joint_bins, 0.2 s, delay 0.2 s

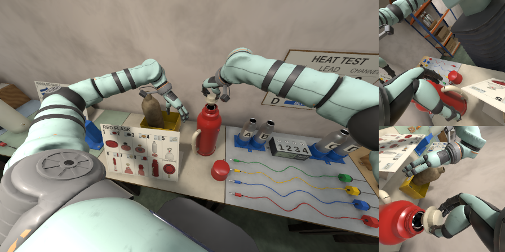R joints 100 17 -76 70 96 -58 8, 527 161 421, 37 -7 -93, 19 98 0, 32, tips 13 16 104, 19 61 106, 3 60 105. L joints 49 76 -44 99 145 -90 -39, 420 282 342, -1 0 -100, 7 100 0, 76, tips 13 5 104, 18 -83 105, 3 -84 105. Torso joints 354. Base. Head 27 47. Camera 82 39 742, 59 31 -75, 45 -89 -1

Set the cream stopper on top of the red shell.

128 127 128 127 128 128 127 53 128 128 128 128 128 128 128 128 128 128 128 128 127 128 128 127 242 128 128 128 128 128 128 128 128 128 128 128 128 128 128 128
